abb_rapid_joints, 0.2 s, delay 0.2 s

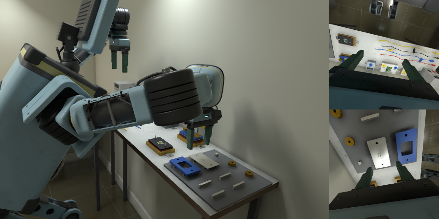R joints -12 121 52 108 110 -84 -49, 483 -344 73, 0 1 -100, -100 0 0, 66. L joints 159 22 -74 100 -50 109 -90, 360 64 283, 0 0 -100, 0 100 0, 110. Torso joints 299. Base. Camera -10 -863 402, 53 80 -29, 84 -54 5
T_ROB_R: MoveAbsJ [-12.4,120.9,51.5,108.3,110.5,-83.8,-49.4], vmax, fine, tool0;
T_ROB_R: g_MoveTo 65.7;
T_ROB_L: MoveAbsJ [159.3,21.8,-74.5,100.4,-50.3,108.7,-89.8], vmax, fine, tool0;
T_ROB_L: g_MoveTo 110.0;
Set_torso [298.7];
Set_base [0.0,0.0,0.0];

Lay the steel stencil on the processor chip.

T_ROB_R: MoveAbsJ [-13.7,119.4,49.8,105.9,108.3,-83.1,-53.1], vmax, fine, tool0;
Set_base [-0.2,-0.1,0.0];
